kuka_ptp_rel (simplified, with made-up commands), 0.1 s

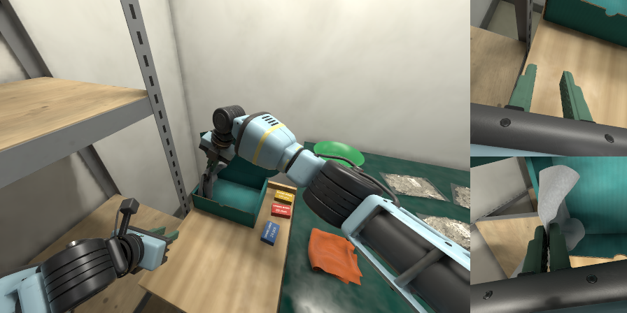R joints 109 0 -62 45 69 -81 70, 691 8 137, 17 31 -93, -48 -80 -36, 5. L joints 67 43 -51 136 28 -81 45, 480 129 101, 65 -30 -70, -42 -91 0, 30. Torso joints 358. Base. Head -8 36. Camera 218 -12 525, 80 -11 -59, -14 -99 0

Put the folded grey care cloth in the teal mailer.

R: PTP_REL {A1 -0.93, A2 0.91, A3 -0.08, A4 1.65, A5 -0.30, A6 0.17, A7 0.51}
R: GRIP(4.3)
